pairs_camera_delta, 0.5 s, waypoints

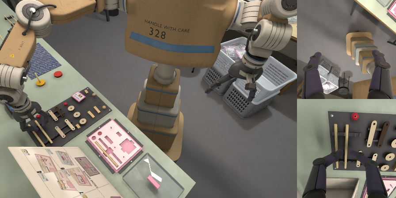R -463 116 759, -8 61 79, 69 -54 48, 15, tips 0 -16 146, 0 16 146. L 286 -16 631, -7 61 79, -98 -19 5, 126, tips 0 75 146, 0 -74 147. Base. Camera 757, 8 -61 -79

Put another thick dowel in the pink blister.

R: position x=-1 y=+0 z=+0 rotation rx=+0.1 ry=+0.1 rz=+0.0 grip=+1 thumb thumb_x=+0 thumb_y=+0 thumb_z=+0 index index_x=+0 index_y=+0 index_z=+0 | L: position x=+1 y=+0 z=+0 | base forward=+0 left=+0 turn_left=+0.0
